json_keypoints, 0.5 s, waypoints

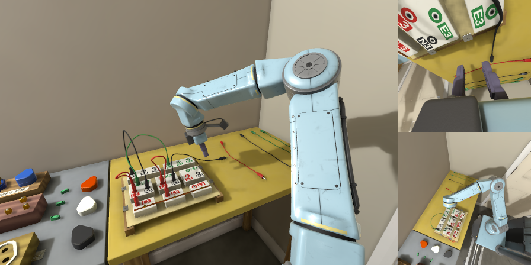R 514 -32 95, -5 -27 -96, 98 -17 -1, 30. Camera 0 198 426, 84 -35 -41, -39 -92 -4
{"arm": {"points": [520.2, 0.6, 210.4, 489.4, -27.8, 95.3, 538.2, -36.4, 95.0]}}

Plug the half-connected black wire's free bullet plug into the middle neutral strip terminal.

{"arm": {"points": [556.0, -16.4, 152.8, 533.6, -101.1, 67.1, 583.2, -99.4, 66.8]}}
